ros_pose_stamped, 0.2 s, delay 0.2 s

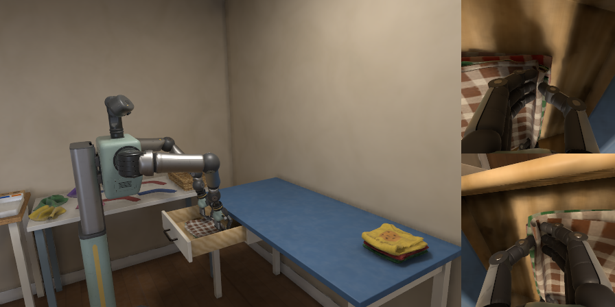R 583 -64 756, 27 2 -96, -96 0 -27, 8, tips 0 -13 145, 23 13 147, 0 13 147, -23 13 147. L 579 161 757, 27 -2 -96, 96 2 27, 4, tips 0 9 143, 23 -11 146, 0 -12 146, -23 -11 146. Base. Camera -109 -1565 1559, 44 88 -21, 89 -45 -5
right_pose: {position: {x: 0.5832, y: -0.0641, z: 0.7561}, orientation: {x: -0.701, y: 0.700, z: -0.091, w: 0.103}}
right_gripper: {position: 0.0082}
right_thumb: {thumb_x: 0.0000, thumb_y: -0.0129, thumb_z: 0.1447}
right_index: {index_x: 0.0230, index_y: 0.0125, index_z: 0.1468}
right_middle: {middle_x: 0.0000, middle_y: 0.0130, middle_z: 0.1468}
right_ring: {ring_x: -0.0230, ring_y: 0.0126, ring_z: 0.1468}
left_pose: {position: {x: 0.5790, y: 0.1613, z: 0.7570}, orientation: {x: 0.693, y: 0.708, z: 0.086, w: 0.104}}
left_gripper: {position: 0.0039}
left_thumb: {thumb_x: 0.0000, thumb_y: 0.0092, thumb_z: 0.1430}
left_index: {index_x: 0.0230, index_y: -0.0112, index_z: 0.1458}
left_middle: {middle_x: 0.0000, middle_y: -0.0123, middle_z: 0.1462}
left_ring: {ring_x: -0.0230, ring_y: -0.0107, ring_z: 0.1460}
base: {forward: 0.0000, left: 0.0000, turn_left: 0.000}

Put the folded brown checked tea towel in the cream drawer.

right_pose: {position: {x: 0.5853, y: -0.0636, z: 0.7563}, orientation: {x: -0.699, y: 0.701, z: -0.096, w: 0.105}}
right_gripper: {position: 0.0180}
right_thumb: {thumb_x: 0.0000, thumb_y: -0.0196, thumb_z: 0.1452}
right_index: {index_x: 0.0230, index_y: 0.0186, index_z: 0.1468}
right_middle: {middle_x: 0.0000, middle_y: 0.0180, middle_z: 0.1464}
right_ring: {ring_x: -0.0230, ring_y: 0.0182, ring_z: 0.1465}
left_pose: {position: {x: 0.5820, y: 0.1618, z: 0.7563}, orientation: {x: 0.692, y: 0.708, z: 0.092, w: 0.109}}
left_gripper: {position: 0.0179}
left_thumb: {thumb_x: 0.0000, thumb_y: 0.0189, thumb_z: 0.1453}
left_index: {index_x: 0.0230, index_y: -0.0167, index_z: 0.1466}
left_middle: {middle_x: 0.0000, middle_y: -0.0177, middle_z: 0.1462}
left_ring: {ring_x: -0.0230, ring_y: -0.0170, ring_z: 0.1469}
